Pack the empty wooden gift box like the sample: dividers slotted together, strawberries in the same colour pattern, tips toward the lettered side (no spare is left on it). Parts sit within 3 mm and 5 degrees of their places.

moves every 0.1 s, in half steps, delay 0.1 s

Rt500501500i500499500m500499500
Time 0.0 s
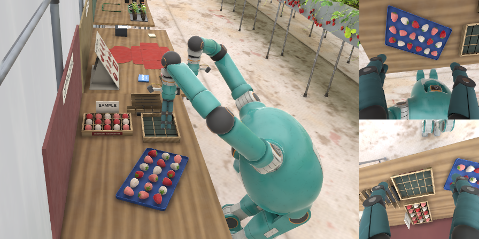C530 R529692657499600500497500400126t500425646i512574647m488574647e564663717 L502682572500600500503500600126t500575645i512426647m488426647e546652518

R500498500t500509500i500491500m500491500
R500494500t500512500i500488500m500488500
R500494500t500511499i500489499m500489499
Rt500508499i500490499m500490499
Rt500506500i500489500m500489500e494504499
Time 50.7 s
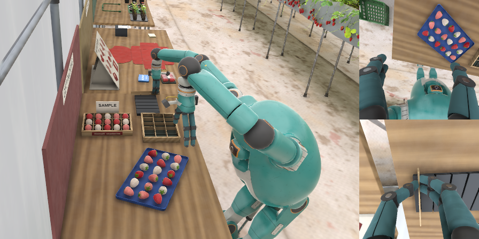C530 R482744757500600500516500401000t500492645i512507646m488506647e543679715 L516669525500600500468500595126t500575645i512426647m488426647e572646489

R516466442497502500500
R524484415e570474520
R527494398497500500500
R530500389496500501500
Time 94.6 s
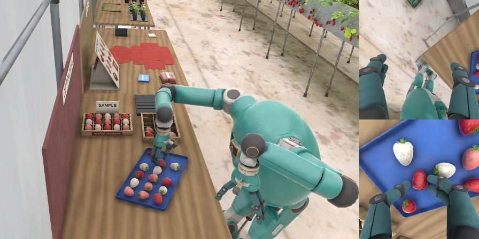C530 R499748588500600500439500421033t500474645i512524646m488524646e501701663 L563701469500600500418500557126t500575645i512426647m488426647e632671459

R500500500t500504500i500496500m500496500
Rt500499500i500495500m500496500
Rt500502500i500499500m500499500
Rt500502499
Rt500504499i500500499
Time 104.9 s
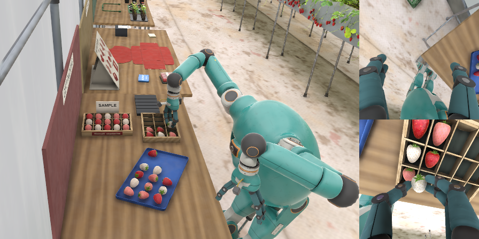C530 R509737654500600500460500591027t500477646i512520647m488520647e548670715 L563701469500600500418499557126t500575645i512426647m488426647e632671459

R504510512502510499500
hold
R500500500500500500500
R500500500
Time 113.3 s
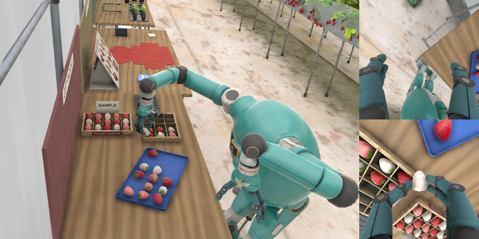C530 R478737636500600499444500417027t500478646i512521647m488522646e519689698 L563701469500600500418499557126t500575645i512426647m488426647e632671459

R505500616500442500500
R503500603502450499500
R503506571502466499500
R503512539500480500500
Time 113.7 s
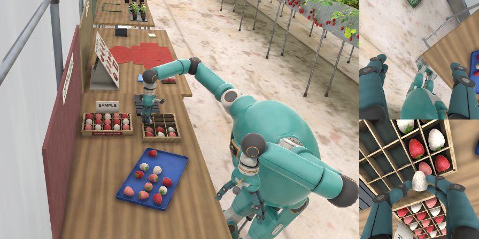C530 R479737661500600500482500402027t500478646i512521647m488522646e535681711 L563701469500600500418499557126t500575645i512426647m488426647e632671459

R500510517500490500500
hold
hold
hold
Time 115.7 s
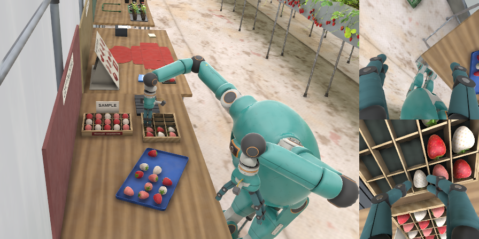C530 R479744666500600500491500400031t500476646i512523647m488524647e538680712 L563701469500600500418500557126t500575645i512426647m488426647e632671459

Rt500499500
Rt500499500i500501500
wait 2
R499480496t500493500i500507500m500507500
R500464486500498500500
R500468451500494500500
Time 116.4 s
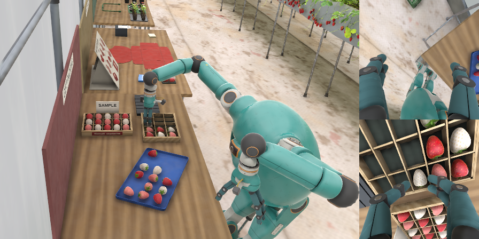C530 R479741665500600500491500400039t500471646i512527647m488527647e538679712 L563701469500600500418500557126t500575645i512426647m488426647e632671459

R502484413500490500500e451524471
R502496388500488500500e436530457
R502500381500486500500
R504502380500486500500
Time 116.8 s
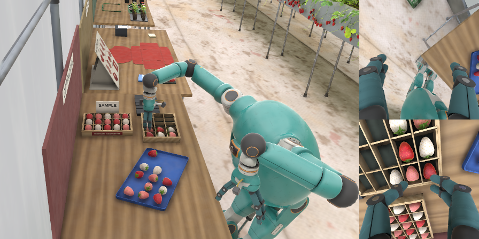C530 R480738646500600500499500400046t500468646i512531647m488531647e528684706 L563701469500600500418500557126t500575645i512426647m488426647e632671459

R503500378500488500500
R503502378500488500500
R502502381500486500500
R502500381498486501500
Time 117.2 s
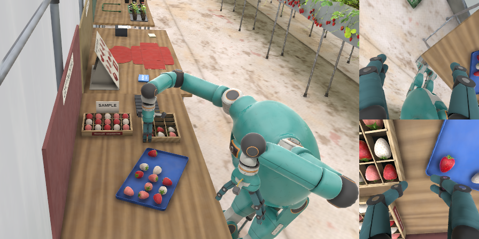C530 R481738619500600501509501400046t500468646i512531647m488531647e512692689 L563701469500600500418500557126t500575645i512426647m488426647e632671459

R504500380498486501500
R504502380500486500500e463506392
R503502378500486500500e472502390
R502500381498486501500e481502389
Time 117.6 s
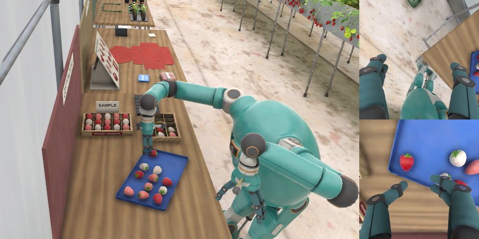C530 R481738593500600501520501402046t500468646i512531647m488531647e502696666 L563701469500600500418500557126t500575645i512426647m488426647e632671459

R502502381498488501500e490502388
R502500381498488501500e497496385
R504502380500486500500e508494382
R504502380498486501500e517492381
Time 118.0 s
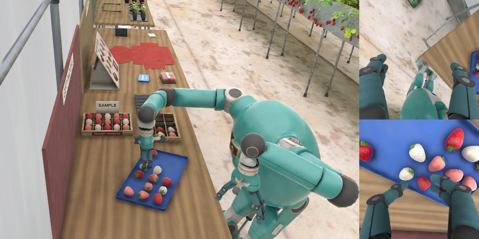C530 R482739566500600501529501404046t500468646i512531647m488531647e499695641 L563701469500600500418500557126t500575645i512426647m488426647e632671459

R504500380498486501500
R503502386498488501500
R503502396498488501500
R500512430498492501500
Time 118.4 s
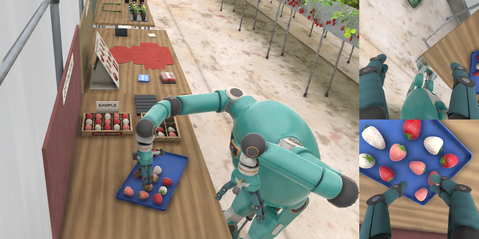C530 R483739541500600501539500408046t500468646i512531647m488531647e506693614 L563701469500600500418500557126t500575645i512426647m488426647e632671459

R499520464498496501500
R498516490
hold
hold
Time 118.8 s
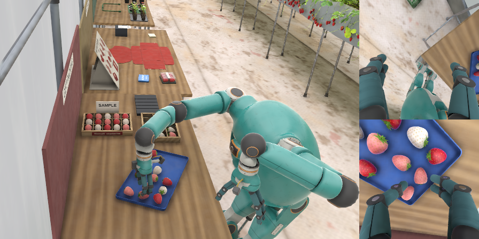C530 R483742533500600500542500409046t500468646i512531647m488531647e512693602 L563701469500600500418500557126t500575645i512426647m488426647e632671459

hold
R500516497500498500500t500505500i500494500m500495500
R502530496
R503534498500498500500t500505500i500494500m500495500
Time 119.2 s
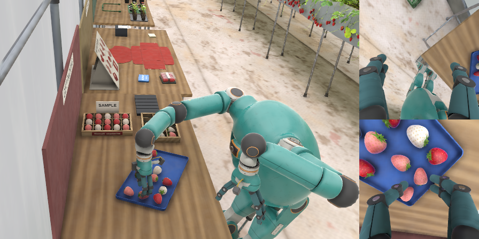C530 R484744533500600500542500409042t500470646i512528647m488529647e512694602 L563701469500600500418500557126t500575645i512426647m488426647e632671459

R502526499t500505500i500494500m500495500
R500516500t500505500i500494500m500495500
Rt500505500i500494500m500495500
Rt500505500i500494500m500495500
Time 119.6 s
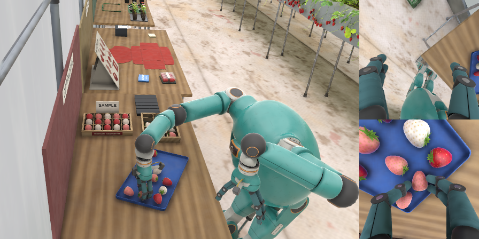C530 R484749533500600500543500410029t500476646i512521647m488523647e512697602 L563701469500600500418500557126t500575645i512426647m488426647e632671459

Rt500501500i500498500m500499500
Rt500503499i500498499m500498499
hold
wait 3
R500496500
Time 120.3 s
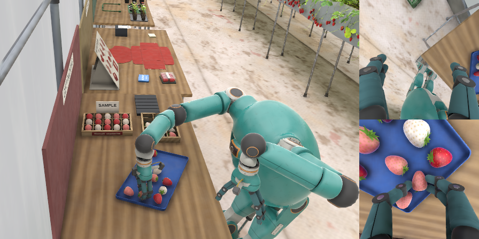C530 R484749533500600500543500410027t500477646i512520647m488522647e512697602 L563701469500600500418500557126t500575645i512426647m488426647e632671459

R500480500
R501462502
R501454516
R502454535500504500500e477476540
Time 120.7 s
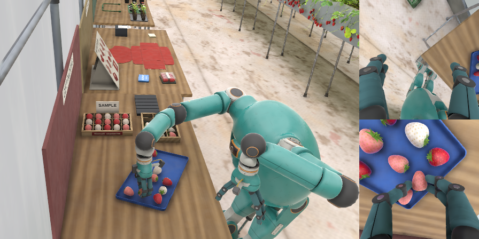C530 R484745533500600500543500410027t500477646i512520647m488522647e512695602 L563701469500600500418500557126t500575645i512426647m488426647e632671459

R504466565500508500500e462486578
R508482595500510500500
R509496614500512497500
R508498619500514497500
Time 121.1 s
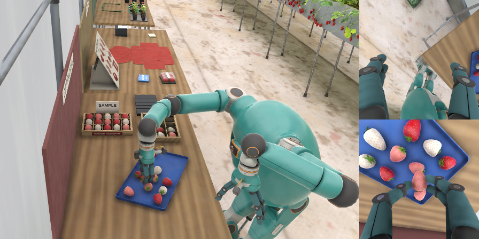C530 R485737546499600500539500408027t500477646i512520647m488522647e504693618 L563701469500600500418499557126t500575645i512426647m488426647e632671459

R508500619500514500500
R509500621502514499500e491490623
R510500620502514499500e502474625
R510498620500514497500e512484621
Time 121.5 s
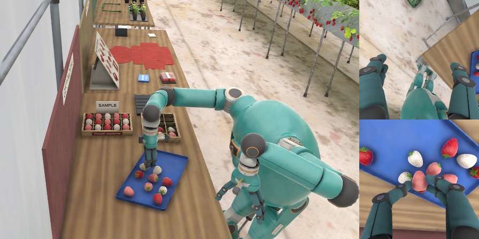C530 R486737573499600500529500404027t500477646i512520647m488522647e499694645 L563701469500600500418499557126t500575645i512426647m488426647e632671459

R510500620500514497500e521492617
R508500619502514499500
R507498617502512499500
R509498618502512499500
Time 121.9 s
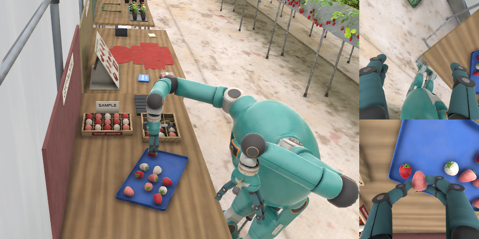C530 R488737599499600500519500402027t500477646i512520647m488522647e504691672 L563701469500600500418499557126t500575645i512426647m488426647e632671459

R509498618502514499500
R509500618502514499500
R509500618500512500500
R508498616500512500500
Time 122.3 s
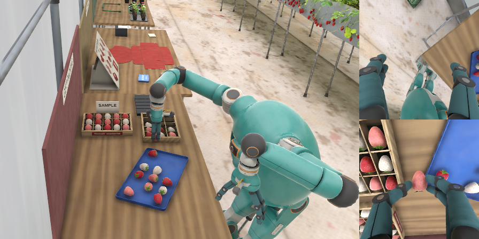C530 R490737625500600500508500400027t500477646i512520647m488522647e517687695 L563701469500600500418499557126t500575645i512426647m488426647e632671459

R509498618502514499500
R508498616502514499500
R509498614500512500500
R507500605500512500500
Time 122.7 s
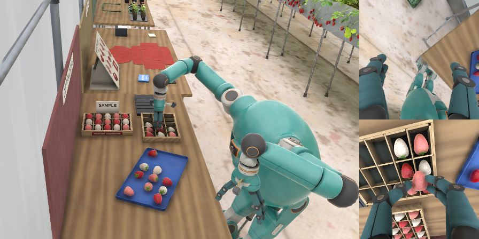C530 R492737651500600500499500400027t500477646i512520647m488522647e537678711 L563701469500600500418499557126t500575645i512426647m488426647e632671459

R504506573502508499500
R503512539502504499500
R501510516
R499504506
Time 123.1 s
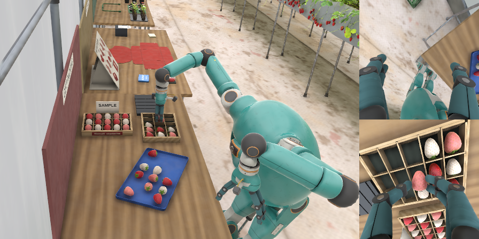C530 R493738667500600500493500400027t500477646i512520647m488522647e550670715 L563701469500600500418499557126t500575645i512426647m488426647e632671459

hold
hold
R500514497
R500526497t500502499m500499500
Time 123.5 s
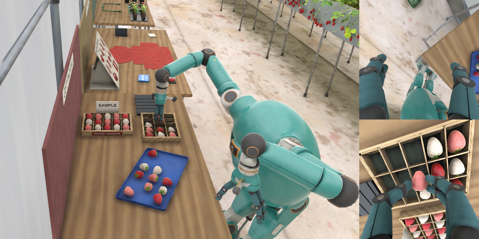C530 R493739668500600500492500400027t500477646i512520647m488522647e550670716 L563701469500600500418500557126t500575645i512426647m488426647e632671459

R502528499
R500522500
R500512500m500499500
Rt500501500
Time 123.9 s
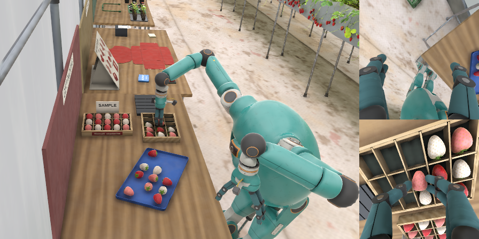C530 R493744668500600500492500400027t500477645i512520647m488522647e549671715 L563701469500600500418500557126t500575645i512426647m488426647e632671459

hold
hold
Rt500499500i500501500m500501500
hold
